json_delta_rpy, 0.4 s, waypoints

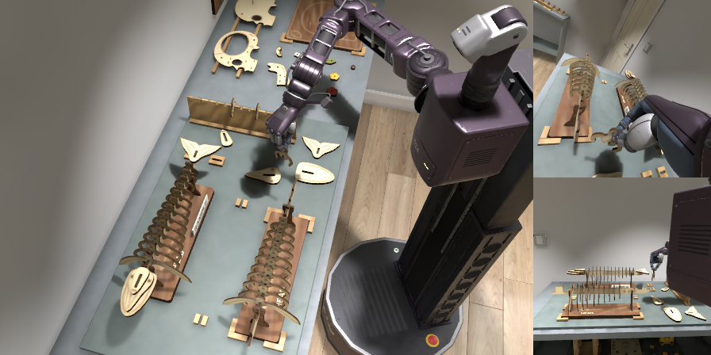R 415 -169 230, -1 19 -98, 87 48 9, 0, tips 13 33 104, 14 45 105, 5 38 53, -8 35 47, -18 35 43. Base. Camera 637 659 1289, -12 -57 -81, -98 21 0

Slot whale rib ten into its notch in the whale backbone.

{"arm": {"position": {"x": 16.9, "y": 127.8, "z": -11.6}, "rotation": {"roll": 0.3, "pitch": -1.0, "yaw": 26.9}, "thumb": {"thumb_x": 1.8, "thumb_y": 10.9, "thumb_z": -4.0}, "index": {"index_x": 1.4, "index_y": -9.8, "index_z": -3.4}, "middle": {"middle_x": 0.0, "middle_y": 0.0, "middle_z": -0.1}, "ring": {"ring_x": -0.1, "ring_y": 0.1, "ring_z": -0.3}, "little": {"little_x": 0.3, "little_y": 0.0, "little_z": 0.0}}, "base": {"forward": 0.0, "left": 0.2, "turn_left": 0.0}}
